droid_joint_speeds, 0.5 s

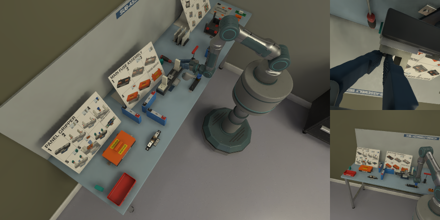R joints -42 59 124 21 -80 1, 548 348 120, 91 35 -23, -35 93 0, 8. Torso joints 306. Base. Camera -131 1174 1334, 32 -35 -88, -66 -75 6

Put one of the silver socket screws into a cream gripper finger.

[-0.01, 0.00, 0.00, 0.01, 0.00, 0.00, 0.75, 0.000, 0.000, 0.000, 0.000]
